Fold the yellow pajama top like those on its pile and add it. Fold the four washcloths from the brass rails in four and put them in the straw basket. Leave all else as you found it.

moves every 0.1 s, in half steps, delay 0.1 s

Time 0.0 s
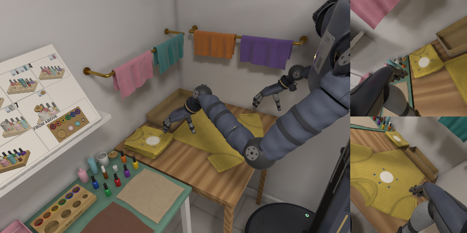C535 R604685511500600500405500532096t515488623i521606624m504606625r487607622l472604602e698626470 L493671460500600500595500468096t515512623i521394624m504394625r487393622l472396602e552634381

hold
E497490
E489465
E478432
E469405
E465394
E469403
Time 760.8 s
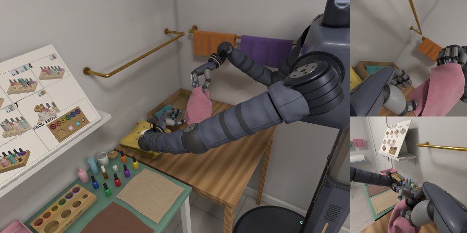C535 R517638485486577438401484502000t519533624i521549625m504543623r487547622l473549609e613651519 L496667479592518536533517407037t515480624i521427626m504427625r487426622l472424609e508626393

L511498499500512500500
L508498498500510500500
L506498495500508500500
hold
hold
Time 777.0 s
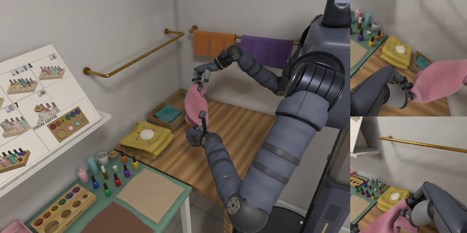C535 R515642500460584463416482551000t518534624i521550626m504544624r487547622l473549609e618656513 L515672463536536586591468476000t515462624i522449626m506450626r487453622l473452609e533638337

R506512517512524497500 L507474497491494495500
R506512517510524497500 L507472497489494496500
R506512517510524497500 L507472497489494496500
R506512517512524497500 L507472497489494496500
R507514514512524497500 L507472497489494496500
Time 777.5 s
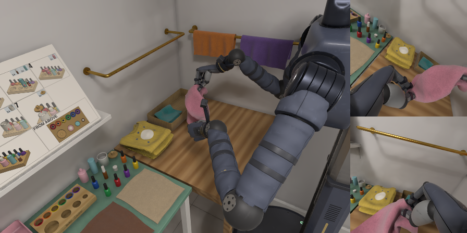C535 R516645505456588481428479566000t518535624i521551626m504544624r487547622l473549609e618658508 L516665462532543584591462485000t515462624i522449626m506450626r487453622l473452609e530636337

R507514514510524497500 L508472498490494494500
R508516516510524497500 L510472497490494494500
R508516516512524497500 L510472497489494496500
R508518516512524497500 L510472497489494496500
R509518514510522497500e500502496 L510476497491494495500
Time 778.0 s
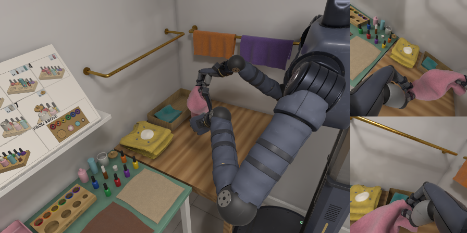C535 R518649510457590500444473578000t518535624i521551626m504544624r487547622l473549609e618660502 L518658461529550582590457494000t515462624i522449626m506450626r487453622l473452609e527636340

R508516512508520498500e500496513 L510478497492496497500
R508512512505516497500e499496512 L508482498492498497500
R504508509505510497500e498498501 L506486499495498498500
R502504504504506498500e499500498
hold
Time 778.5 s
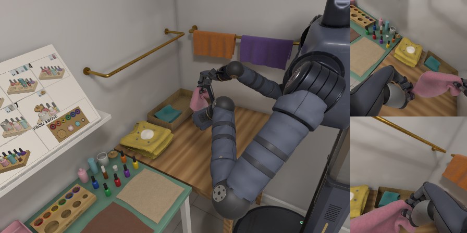C535 R520653514459590511455469584000t517536624i521551626m504544624r487547622l473549609e618660503 L520653460527554579589455500000t515462624i522449626m506450626r487453622l473452609e524636344

hold
hold
hold
hold
hold
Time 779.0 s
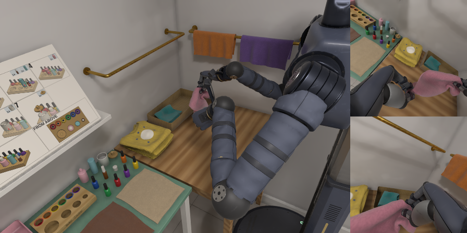C535 R520653514459590512456469584000t517536624i521551626m504544624r487547622l473549609e618660503 L520653460528554579589455500000t515462624i522449626m506450626r487453622l473452609e524636344

hold
hold
hold
hold
hold
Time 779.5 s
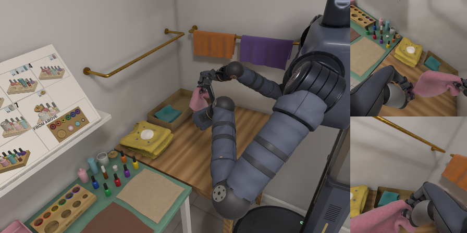C535 R520653513459590512456469584000t517536624i521551626m504544624r487547622l473549609e618660503 L520653460528554579589455500000t515462624i522449626m506450626r487453622l473452609e524636344

hold
hold
hold
hold
hold
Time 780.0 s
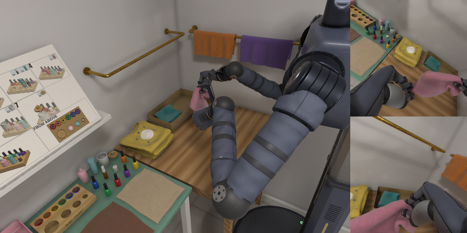C535 R520653513459590512456469584000t517536624i521551626m504544624r487547622l473549609e618660503 L520653460528554579589455500000t515462624i522449626m506450626r487453622l473452609e524636344

hold
hold
hold
hold
hold
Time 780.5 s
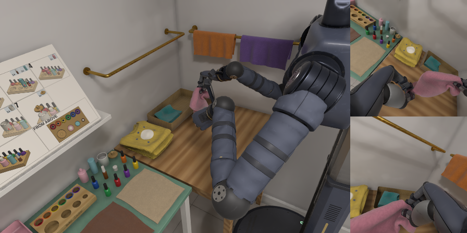C535 R520653513459590512456469584000t517536624i521551626m504544624r487547622l473549609e618660503 L520653460528554579589455500000t515462624i522449626m506450626r487453622l473452609e524636344

hold
hold
hold
hold
hold
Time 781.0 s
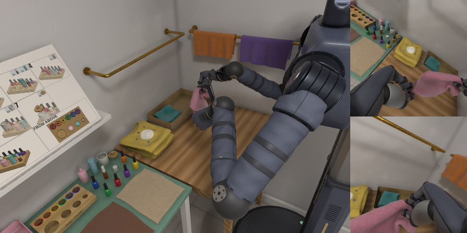C535 R520653513459590512456469584000t517536624i521551626m504544624r487547622l473549609e618660503 L520653460528554579589455500000t515462624i522449626m506450626r487453622l473452609e524636344

hold
hold
hold
hold
hold
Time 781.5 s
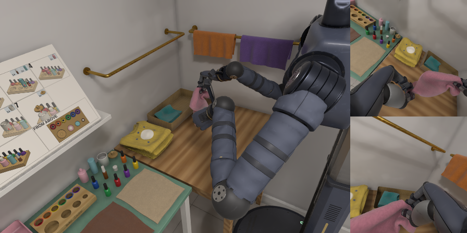C535 R520653513459590512456469584000t517536624i521551626m504544624r487547622l473549609e618660503 L520653460528554579589455500000t515462624i522449626m506450626r487453622l473452609e524636344

hold
hold
hold
hold
hold
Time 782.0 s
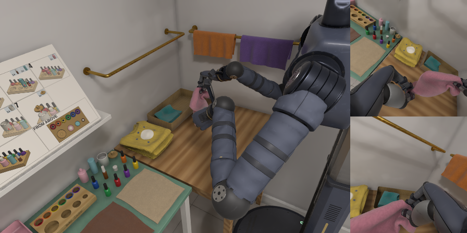C535 R520653513459590512456469584000t517536624i521551626m504544624r487547622l473549609e618660503 L520653460528554579589455500000t515462624i522449626m506450626r487453622l473452609e524636344

hold
hold
hold
hold
hold
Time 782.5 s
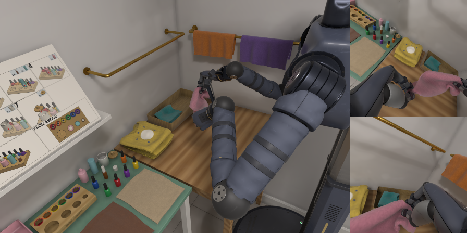C535 R520653513459590512456469584000t517536624i521551626m504544624r487547622l473549609e618660503 L520653460528554579589455500000t515462624i522449626m506450626r487453622l473452609e524636344

hold
hold
hold
hold
hold
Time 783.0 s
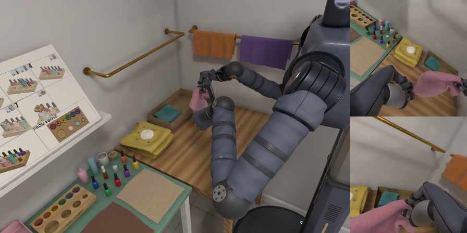C535 R520653513459590512456469584000t517536624i521551626m504544624r487547622l473549609e618660503 L520653460528554579589455500000t515462624i522449626m506450626r487453622l473452609e524636344

hold
hold
hold
hold
hold
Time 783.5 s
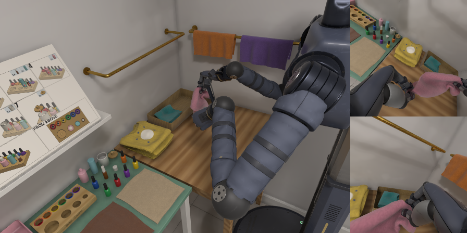C535 R520653513459590512456469584000t517536624i521551626m504544624r487547622l473549609e618660503 L520653460528554579589455500000t515462624i522449626m506450626r487453622l473452609e524636344

hold
hold
hold
hold
hold
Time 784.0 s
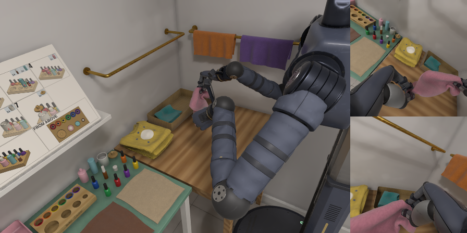C535 R520653513459590512456469584000t517536624i521551626m504544624r487547622l473549609e618660503 L520653460528554579589455500000t515462624i522449626m506450626r487453622l473452609e524636344

hold
hold
hold
hold
hold
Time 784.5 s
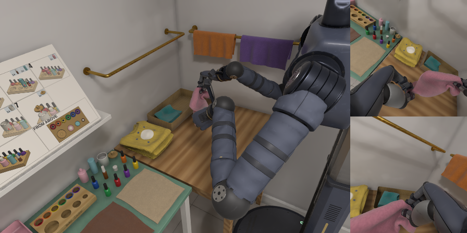C535 R520653513459590512456469584000t517536624i521551626m504544624r487547622l473549609e618660503 L520653460528554579589455500000t515462624i522449626m506450626r487453622l473452609e524636344

hold
hold
hold
hold
hold
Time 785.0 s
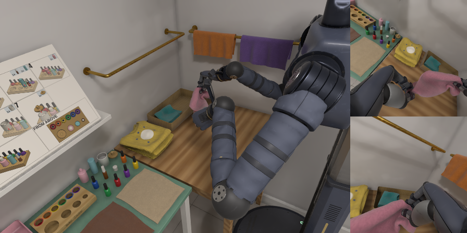C535 R520653513459590512456469584000t517536624i521551626m504544624r487547622l473549609e618660503 L520653460528554579589455500000t515462624i522449626m506450626r487453622l473452609e524636344

hold
hold
hold
hold
hold
